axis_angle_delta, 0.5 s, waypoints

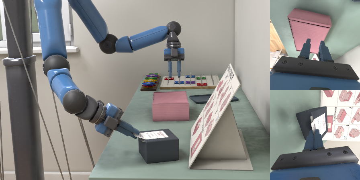R 424 -551 89, 81 22 -54, 52 15 84, 5. L 574 115 164, 0 -38 -93, 100 0 0, 29. Base. Camera 530 -1939 517, -7 98 -20, 100 6 -4

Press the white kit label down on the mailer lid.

right position: -1.8 -0.5 1.7; rotation: -0.95 -0.30 0.00 0.4; gripper: 0.2
left position: 0.0 -0.1 0.0; rotation: 0.20 0.74 0.64 0.1
base: 0.0 0.0 0.0
